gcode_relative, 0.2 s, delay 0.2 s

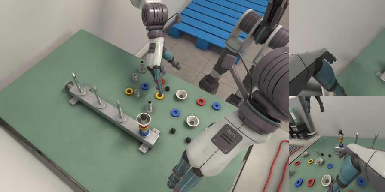R 487 -78 119, -21 53 -82, 96 27 -6, 85, tips 21 -14 152, 22 129 153, 8 54 93. L 729 242 322, 0 0 -100, -100 0 0, 119, tips 21 13 152, 30 -130 154, 6 -130 154. Base. Camera 900 271 794, -35 -43 -83, -77 64 -2

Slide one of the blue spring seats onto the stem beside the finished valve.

T1 G91 G1 X-15.7 Y35.5 Z-0.4 A-0.2 B-0.9 C5.2 S85.7
